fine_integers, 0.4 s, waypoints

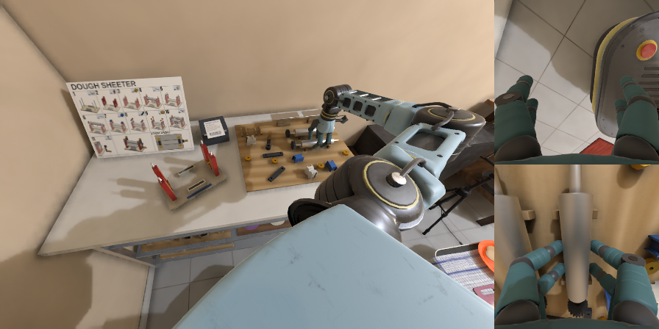R 275 -657 836, 0 0 -100, -81 58 0, 31, tips 19 -23 131, 19 24 131, -19 24 131, -19 -23 131. L 92 290 374, 0 0 -100, 0 -100 0, 112, tips 19 66 131, 19 -66 131, -19 -66 131, -19 66 131. Base. Head -44 52. Camera 105 -55 1356, 44 -43 -78, -70 -72 0
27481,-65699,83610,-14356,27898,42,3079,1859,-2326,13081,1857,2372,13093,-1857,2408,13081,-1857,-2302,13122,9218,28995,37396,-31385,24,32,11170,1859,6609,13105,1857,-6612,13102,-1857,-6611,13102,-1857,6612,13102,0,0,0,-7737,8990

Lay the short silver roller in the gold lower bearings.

27602,-65432,86002,-14327,27945,-27,1428,1859,202,12001,1857,-1174,11305,-1857,-1043,11385,-1857,1245,11307,9171,29000,37399,-31410,-1,1,11170,1859,6609,13104,1857,-6613,13102,-1857,-6612,13102,-1857,6613,13102,30,6,7,-7737,8990
